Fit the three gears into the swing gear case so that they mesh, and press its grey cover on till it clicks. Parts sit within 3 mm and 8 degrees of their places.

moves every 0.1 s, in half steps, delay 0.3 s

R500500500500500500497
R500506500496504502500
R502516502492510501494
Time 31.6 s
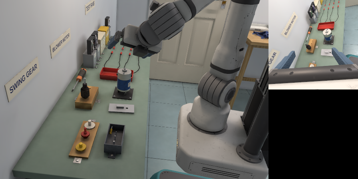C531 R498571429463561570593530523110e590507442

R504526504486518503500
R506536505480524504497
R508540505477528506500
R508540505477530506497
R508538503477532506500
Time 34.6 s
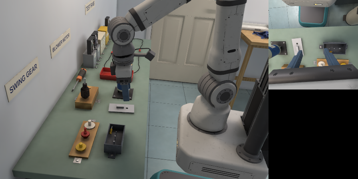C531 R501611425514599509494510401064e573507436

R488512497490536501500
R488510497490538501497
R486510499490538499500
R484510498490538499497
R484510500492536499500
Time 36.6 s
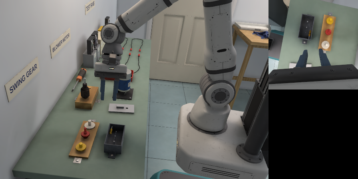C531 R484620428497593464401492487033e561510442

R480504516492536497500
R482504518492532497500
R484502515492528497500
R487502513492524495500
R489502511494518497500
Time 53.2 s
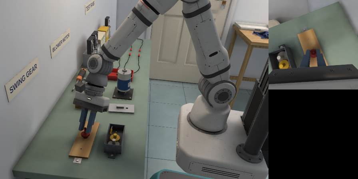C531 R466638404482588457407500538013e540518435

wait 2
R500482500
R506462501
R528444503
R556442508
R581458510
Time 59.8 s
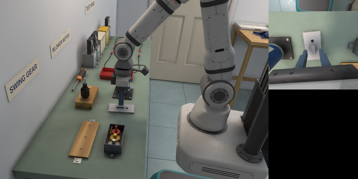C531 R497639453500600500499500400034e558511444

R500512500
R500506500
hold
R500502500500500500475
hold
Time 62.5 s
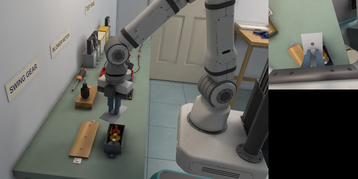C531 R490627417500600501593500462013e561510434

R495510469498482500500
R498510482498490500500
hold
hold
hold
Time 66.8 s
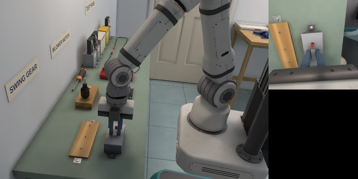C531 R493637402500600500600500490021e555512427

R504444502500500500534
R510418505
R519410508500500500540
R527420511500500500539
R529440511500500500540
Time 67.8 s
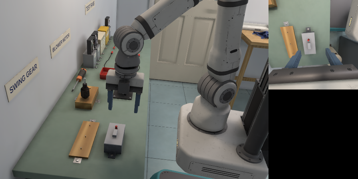C531 R499613405499600500600501490077e574507435

hold
hold
hold
hold
hold
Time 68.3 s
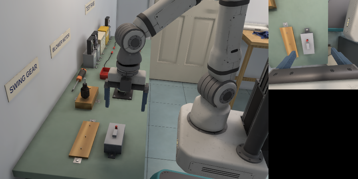C531 R500612405500600500600500490105e575507435

hold
hold
hold
hold
hold
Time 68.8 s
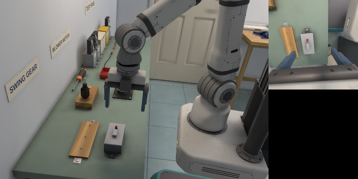C531 R500612405500600500600500490105e575507435

done
